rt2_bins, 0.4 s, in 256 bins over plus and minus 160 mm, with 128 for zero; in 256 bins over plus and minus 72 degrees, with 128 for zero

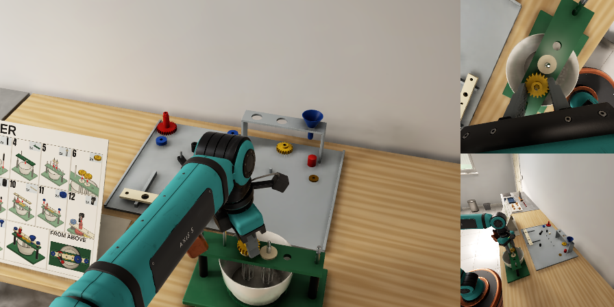R 488 -65 995, 15 -15 -98, -70 -72 0, 38. Base. Camera -219 -282 1801, 74 26 -62, 33 -94 0

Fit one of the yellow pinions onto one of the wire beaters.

0 128 128 125 128 128 128 176 128 128 128
